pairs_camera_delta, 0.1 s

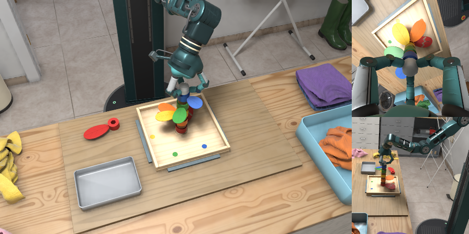R 24 -81 998, -2 61 79, 67 -58 47, 28, tips 0 -23 136, 19 11 136, -19 11 136. Camera 966, 3 -62 -78

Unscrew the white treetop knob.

position x=-1 y=-2 z=-2 rotation rx=+0.2 ry=-18.3 rz=-23.2 grip=-15 thumb thumb_x=+0 thumb_y=+6 thumb_z=-3 index index_x=-8 index_y=-5 index_z=-5 middle middle_x=+8 middle_y=-5 middle_z=-4
